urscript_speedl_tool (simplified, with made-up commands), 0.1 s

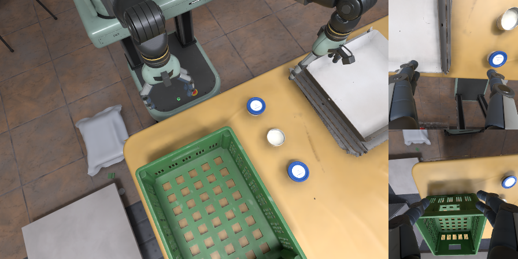R -103 609 318, 4 99 -12, 91 1 42, 90, tips 0 -55 145, 12 52 147, -12 52 147. L 326 690 451, 0 100 0, -90 0 -44, 126, tips 0 75 145, 12 -74 147, -12 -74 147. Camera 857, -6 94 34, 100 6 0

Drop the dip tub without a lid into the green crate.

right: speedl(in_tool([-0.114, 0.212, 0.014, 0.02, -0.25, 0.04]), a=5)
right: rq_move(97)
right: set_thumb([0.000, 0.034, 0.011])
right: set_index([0.000, -0.094, -0.001])
right: set_middle([0.000, -0.094, -0.001])
left: speedl(in_tool([0.000, 0.000, 0.000, 0.00, 0.00, 0.00]), a=5)
left: rq_move(0)
left: set_thumb([0.000, 0.000, 0.000])
left: set_index([0.000, 0.000, 0.000])
left: set_middle([0.000, 0.000, 0.000])
